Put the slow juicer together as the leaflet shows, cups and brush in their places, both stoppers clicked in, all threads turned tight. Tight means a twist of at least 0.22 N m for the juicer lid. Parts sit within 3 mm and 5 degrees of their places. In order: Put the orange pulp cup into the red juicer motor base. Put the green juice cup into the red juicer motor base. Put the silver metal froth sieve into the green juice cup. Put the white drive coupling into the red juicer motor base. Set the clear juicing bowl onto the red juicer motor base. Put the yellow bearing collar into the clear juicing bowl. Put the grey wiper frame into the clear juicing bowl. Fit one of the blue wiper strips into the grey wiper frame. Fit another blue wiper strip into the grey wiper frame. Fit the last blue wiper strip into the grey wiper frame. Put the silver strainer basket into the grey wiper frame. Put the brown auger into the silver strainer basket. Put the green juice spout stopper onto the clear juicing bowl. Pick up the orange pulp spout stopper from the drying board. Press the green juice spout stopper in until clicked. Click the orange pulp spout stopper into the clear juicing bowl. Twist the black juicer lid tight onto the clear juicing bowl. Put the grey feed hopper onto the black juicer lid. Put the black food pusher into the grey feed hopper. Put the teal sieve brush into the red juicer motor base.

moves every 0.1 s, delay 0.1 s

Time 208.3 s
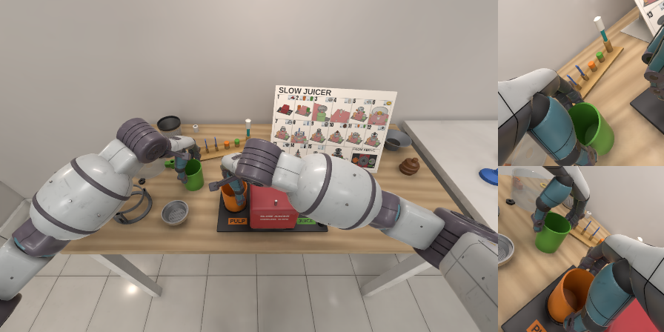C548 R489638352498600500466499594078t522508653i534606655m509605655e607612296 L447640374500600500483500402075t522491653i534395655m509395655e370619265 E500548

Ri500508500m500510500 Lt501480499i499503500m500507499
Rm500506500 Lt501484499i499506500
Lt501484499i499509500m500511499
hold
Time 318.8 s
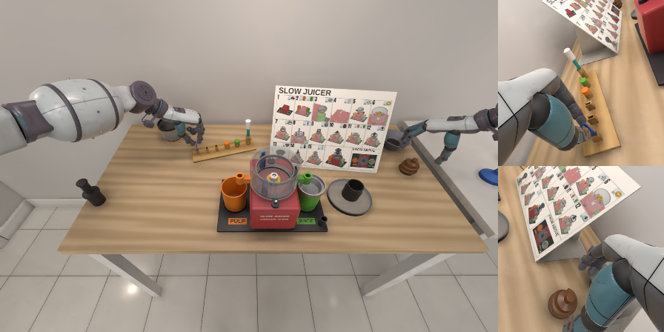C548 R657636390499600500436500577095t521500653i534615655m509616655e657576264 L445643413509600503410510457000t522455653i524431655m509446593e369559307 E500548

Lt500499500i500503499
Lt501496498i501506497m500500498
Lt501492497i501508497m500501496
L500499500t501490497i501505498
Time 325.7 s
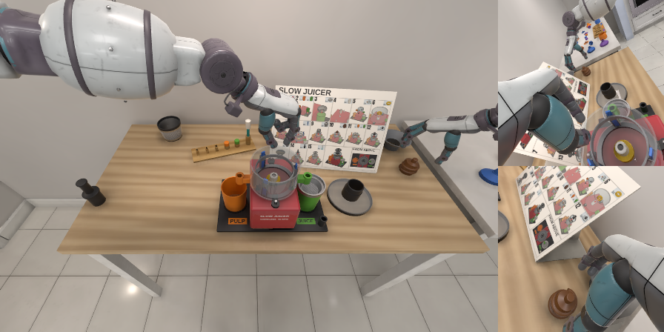C548 R657636390499600500436500577095t521500653i534615655m509616655e657576264 L518597363513599503405513472005t521460653i524424655m509446592e383522317 E500548

L457513532499493502500e481510488
L458514532499493502500e483510489
L457515533499493501500e485511490
L456515533499493502500e487511491
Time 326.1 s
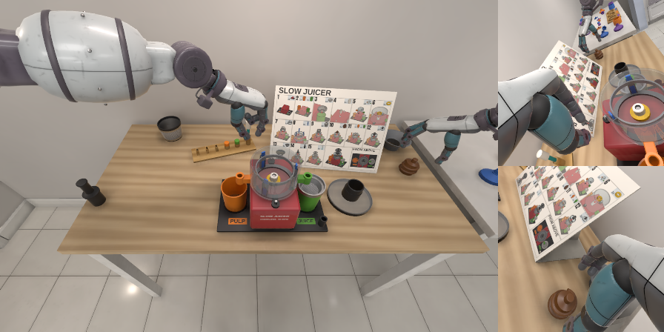C548 R657636390499600500436500577095t521500653i534615655m509616655e657576264 L499603377511599502408511462005t521460653i524424655m509446593e374527312 E500548

L457514533499493502500e489509492
L458515532499493502500e492509494
L458515532500493502500e492510494
L457513533500493502500e493510495
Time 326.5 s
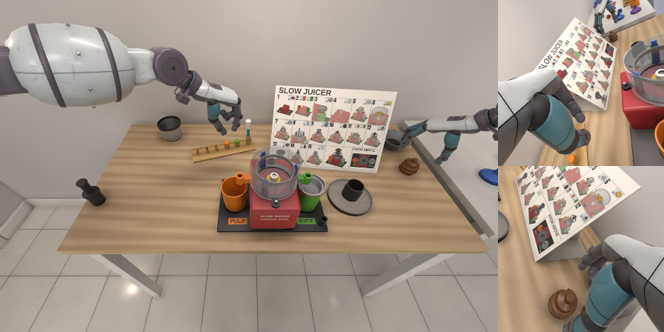C548 R657636390499600500436500577095t521500653i534615655m509616655e657576264 L480610391508600501412508453005t521460653i524424655m509446593e369532308 E500548

L457516532499493502500e495510496
L458515533500493501500e498510499
L457514533500493502500e499509499
L457517532500493502500e500511500
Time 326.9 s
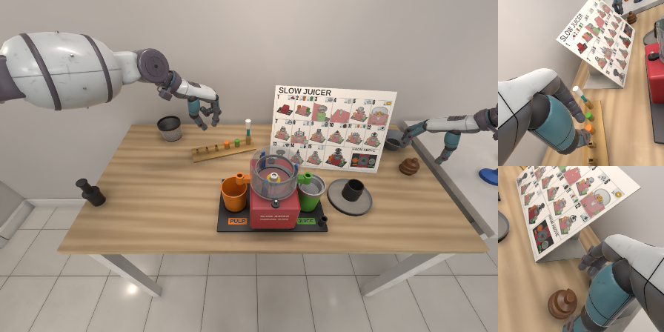C548 R657636390500600500436500577096t521500653i534615655m509616655e657576264 L462615405507600501417506444005t521460653i524424655m509446593e367537307 E500548

L458514533500493502500e503510503
L458515532500493502500e504510503
L457514533500493502500e507511506
L457514533500493502500e510511508
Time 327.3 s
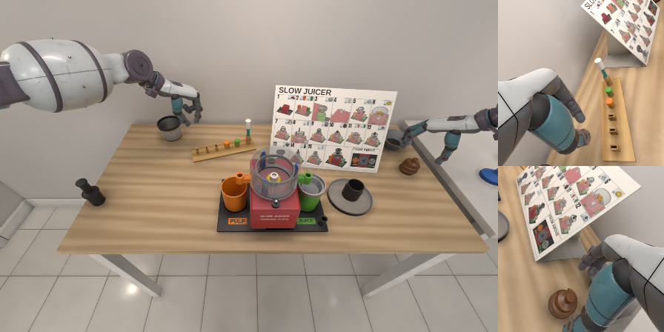C548 R657636390500600500436500577095t521500653i534615655m509616655e657576263 L443622419504600500423503436005t521460653i524424655m509446593e368542308 E500548

L457515533500493502500e512513509
L458515532500493502500e515513511
L459515532500493502500e519514513
L464512528501494502500
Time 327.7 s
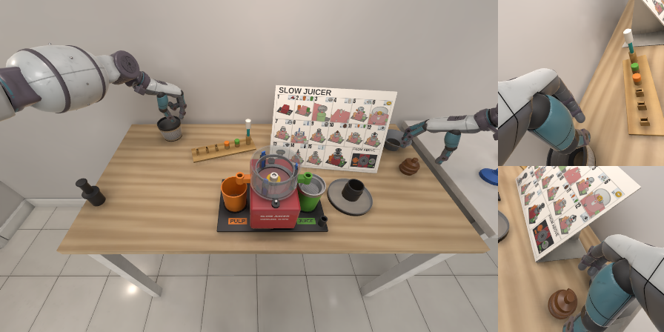C548 R657636390500600500436500577095t521500653i534615655m509616655e657576264 L424628433502600499430501428005t521460653i524424655m509446593e374548312 E500548

L473510521501495502500
L484507513501497502500
hold
hold
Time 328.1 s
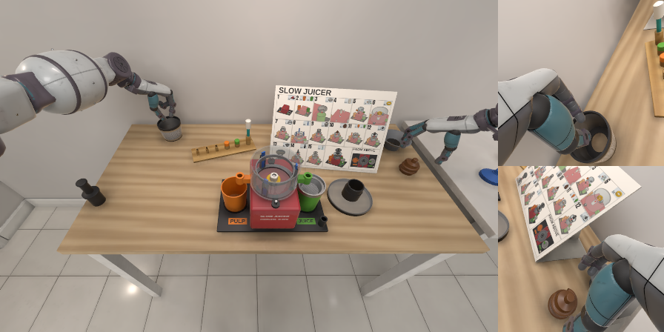C548 R657636390500600500436500577095t521500653i534615655m509616655e657576263 L411633442501600499436500424005t521460653i524424655m509446593e381553316 E500548

hold
hold
Lt500501501i500497501m500500501
Lt500512503i500484503m499500513
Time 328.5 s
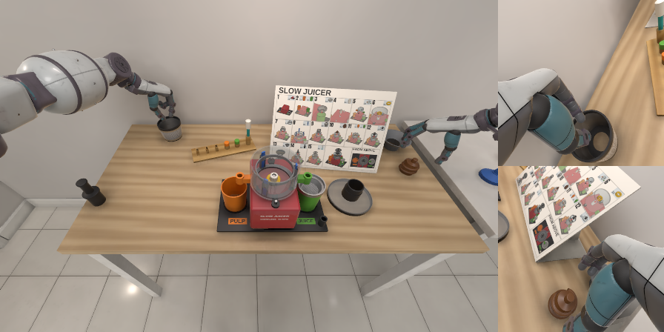C548 R657636390499600500436500577095t521500653i534615655m509616655e657576264 L411633443500600500436500423005t521460653i524424655m509446593e381553316 E500548

Lt499531503i503466503m498482542
Lt500541500i504457499m499455556
Lt501541496i508464496m501429544
Li508479495m502449519
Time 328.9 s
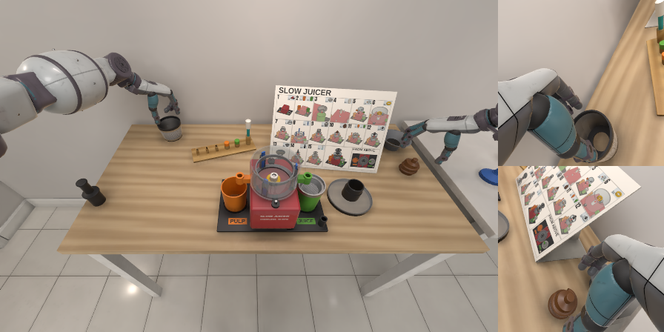C548 R657636390499600500436500577095t521500653i534615655m509616655e657576264 L411633443500600500436500423073t521494656i527384657m507417645e381553316 E500548

Lm502470502
Lm501487500
hold
Lm500496500
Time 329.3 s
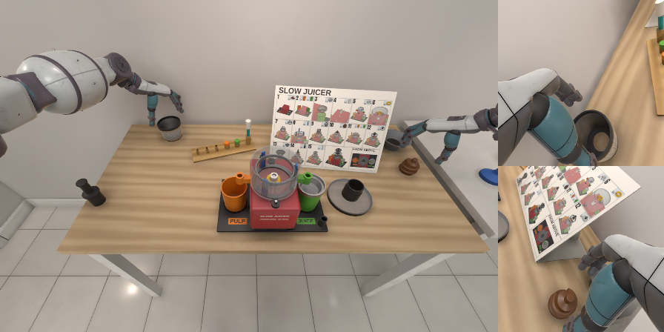C548 R657636390499600500436500577095t521500653i534615655m509616655e657576264 L411633443500600500436500423119t522513652i533375655m509372655e381553316 E500548

hold
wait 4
L498505501t500498500i500497499m500502500
L496511502
L496516502
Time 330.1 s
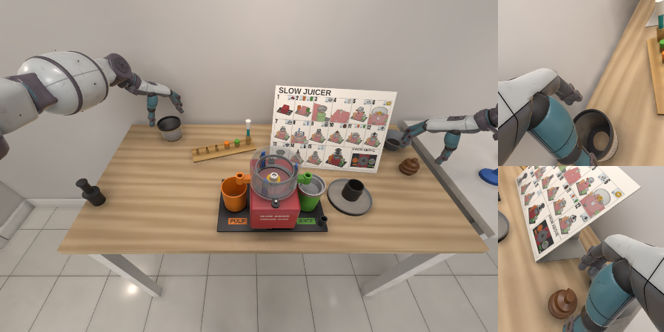C548 R657636390499600500436500577095t521500653i534615655m509616655e657576264 L411634443500600500436500423119t522512652i533375655m509371654e381554317 E500548

L497515502t499500500
L499514501
L500511500
L501507500
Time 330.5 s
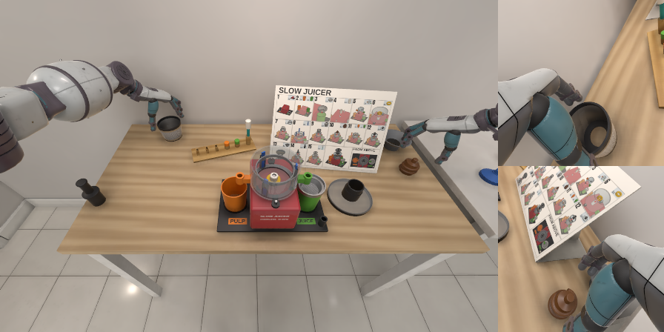C548 R657636390499600500436500577095t521500653i534615655m509616655e657576264 L410641443500600500436500423118t521512652i533375655m509372654e383558317 E500548

hold
L500500500
hold
Lt500494501i501498499m500502500
Lt500491501i501502499m500505500
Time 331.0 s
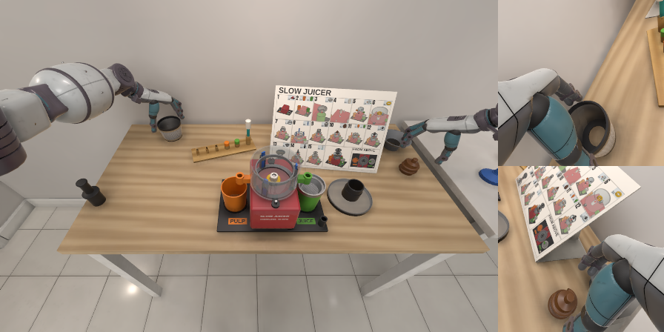C548 R657636390499600500436500577095t521500653i534615655m509616655e657576264 L410642443500600500436500423118t521511652i533375655m509372654e384559318 E500548

Lt500488501i501505499m500509500
Lt500489500i500507499m500510500
Lt500490500i500508499m500511500
Lt500499500i500509500m500511500
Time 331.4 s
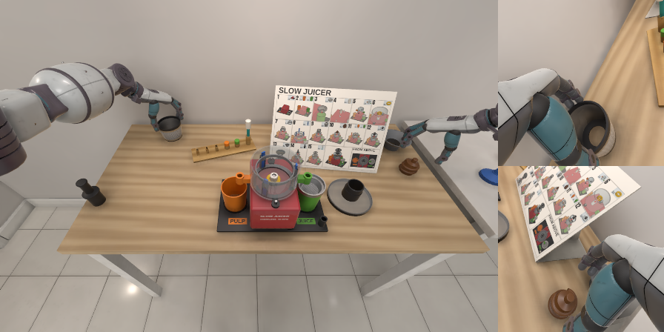C548 R657636390499600500436500577095t521500653i534615655m509616655e657576264 L410642443500600500436500423096t521498653i534382655m509382654e384559317 E500548

Lt500496500i500501500m500501500
Lt500489501i499500501
Lt500482501i499501501m500501500
Lt500486501i499505501m500504500
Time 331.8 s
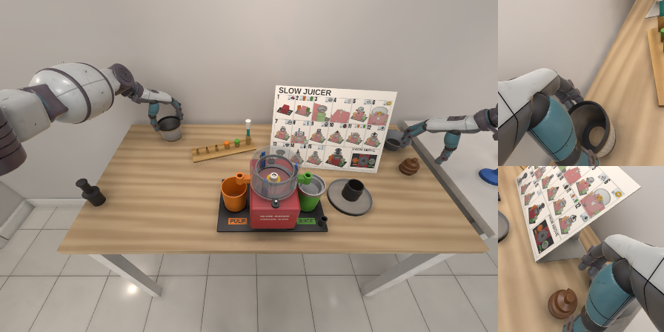C548 R657636390499600500436500577095t521500653i534615655m509616655e657576264 L410642443500600500436500423094t521497653i534382655m509383654e384559317 E500548

L500498500i500508501m500507500
L500489500e497490500
L501477499
L507469494t501488500i499507501
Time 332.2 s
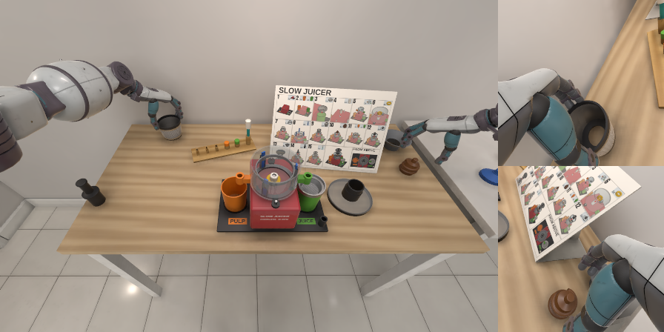C548 R657636390499600500436500577095t521500653i534615655m509616655e657576263 L410639443500600500436500423093t521496653i534383655m509383654e383558317 E500548

L515468486499501500500
L525471478499503500500e478474486
L534474471500504500500e477473485
L538477467500504500500e478475483
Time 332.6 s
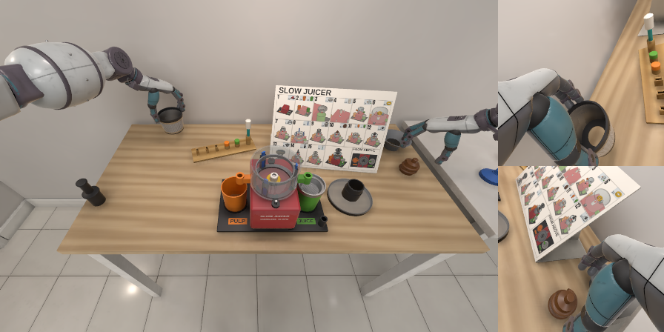C548 R657636390499600500436500577095t521500653i534615655m509616655e657576264 L418626436499600500434500425093t521496653i534383655m509383654e376548313 E500548

L539475466500504499500e482477486
L539477466499504499500
L539476467499504499500
L539476467499504499500
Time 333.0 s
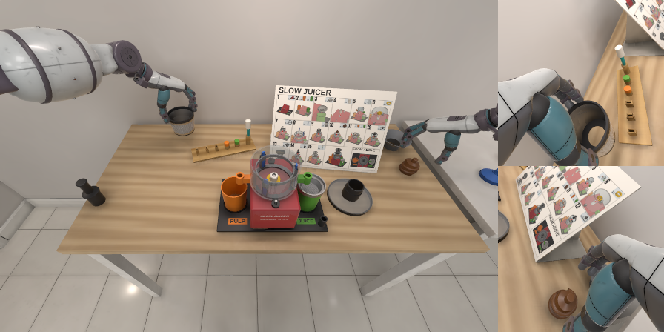C548 R657636390499600500436500577095t521500653i534615655m509616655e657576264 L435616422500600501430500429093t522496653i534383655m509383654e367537307 E500548

L539476467499503500500e495477493
L539476467499503500500e498478496
L540475467499504500500e500479497
L539477467499504499500e501482498
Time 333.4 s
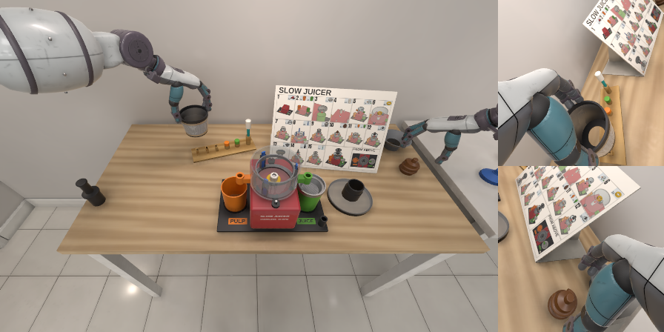C548 R657636390499600500436500577095t521500653i534615655m509616655e657576264 L452606407499600500426500432093t522496653i534383655m509383654e365528304 E500548

L539475468499504499500
L538478467499504500500
L539476467499504500500
L539475467500504500500e507481502
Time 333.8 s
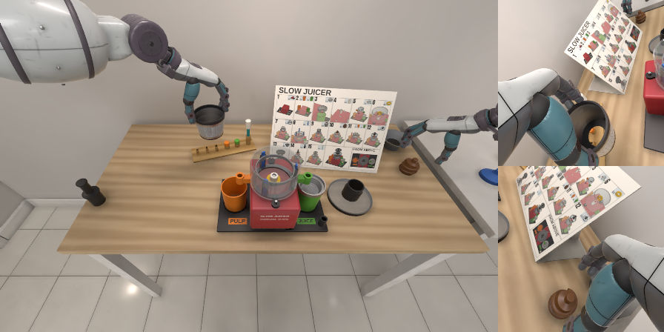C548 R657636390499600500436500577095t521500653i534615655m509616655e657576264 L469596393500600500423500437093t522496653i534383655m509383654e365521303 E500548

L538477467500504500500e508481502
L539477467499504499500e511481504
L540479466499504499500e512483505
L540482466499504500500e515483507
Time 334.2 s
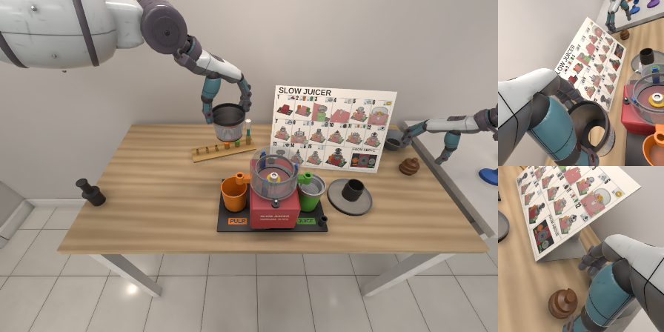C548 R657636390499600500436500577095t521500653i534615655m509616655e657576264 L486586379500600500419500441093t522496653i534383655m509383654e369512304 E500548

L541486465500504500500e517483508
L542491465500504499500e520485510
L542496464499504500500e522487512
L540500466499504500500e523490513
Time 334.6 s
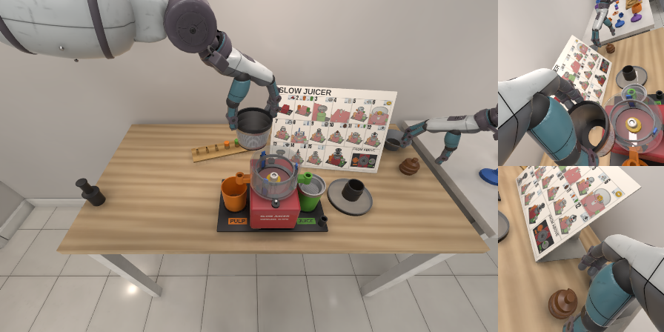C548 R657636390499600500436500577095t521500653i534615655m509616655e657576264 L503581364500600500416500446093t522496653i534383655m509383654e376505308 E500548

L536507470500503499500e522495513
L524522479500502499500e518505513
L513532488e511510511
L504533496
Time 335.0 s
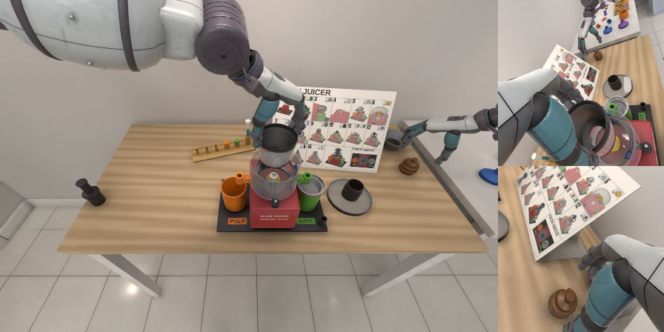C548 R657636390499600500436500577095t521500653i534615655m509616655e656576264 L516587353500600500414500449093t522496653i534383655m509383654e385503313 E500548

L500527499
L500515500500501500500
hold
L500499500
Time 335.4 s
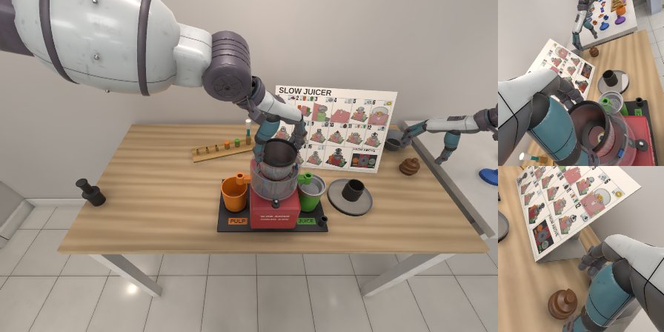C548 R657636390500600500436500577095t521500653i534615655m509616655e657576263 L518596352500600500413500450093t522496653i534383655m509383654e388508316 E500548

hold
hold
hold
hold
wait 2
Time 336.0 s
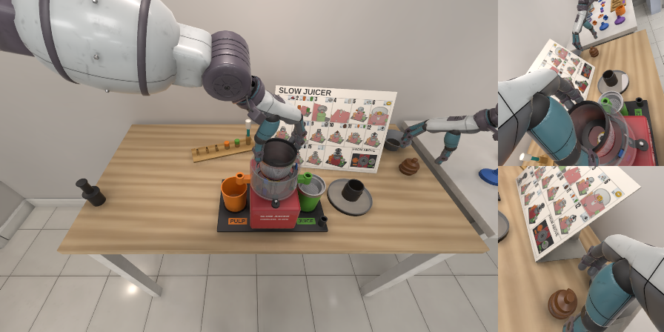C548 R657636390499600500436500577095t521500653i534615655m509616655e657576264 L517596352500600500413500450093t522496653i534383655m509383654e387508316 E500548

R500502499t500503500i499497500m500497500 L499503500500500499500
R500503499t500507500i499494500m500493500 L498508499
R501504498t500510500i500491500m500490500 L498510498500500499500
R501504498t500511500i500490500m500489500 L499510498500500498500
R501505498t500511500i500489500m500489500 L500510499e499506501
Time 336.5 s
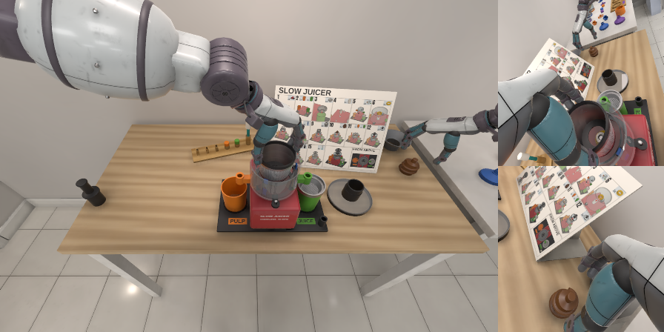C548 R658637390499600500436500577083t521506653i533610655m509609655e657576263 L517599352501600500413501450093t522496653i534383655m509383654e386511316 E500548

R500505499500500499500t500510500i500489500m500489500 L500511500e501504502
R500507499t500510500i500489500m500489500 L500511500
R500511498t500509500i500489500m500489500 L500510499
R500514499t500509500i500489500m500489500 L500506500
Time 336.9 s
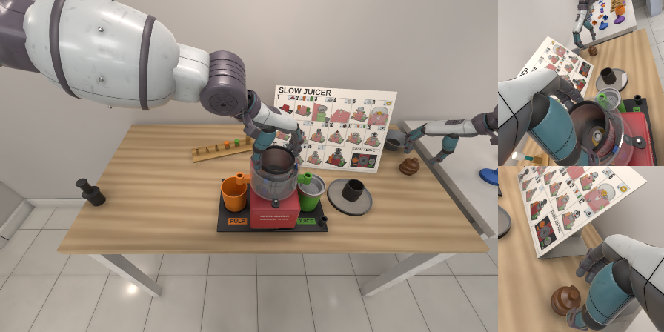C548 R658639389500600500436501577056t521519653i534596655m509595655e657577263 L517603351502600500413502450093t522496653i534383655m509383654e386513317 E500548

R500515500t500509500i500489500m500493500
R500510500t500510500i500494500m500494500
Rt500500499i500498500m500498500
R500500500501500500500t500505499i500496499m500494499
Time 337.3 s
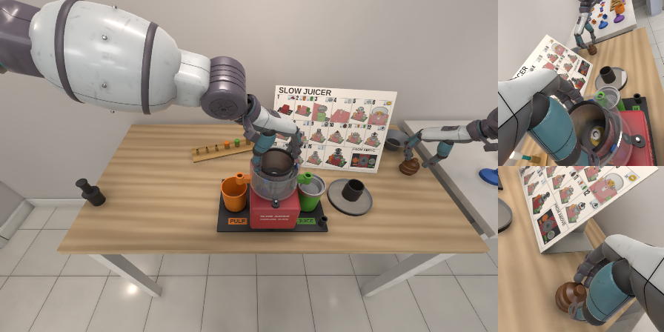C548 R658645388500600499436501577034t521530653i534583655m509585655e656579263 L517605351502600500413502450093t522496653i534383655m509383654e386514317 E500548

Rt500501500i500499500m500498500
Rt500503501
Rt500501500i500499500m500499500
Rt501508499i500496499m500496499
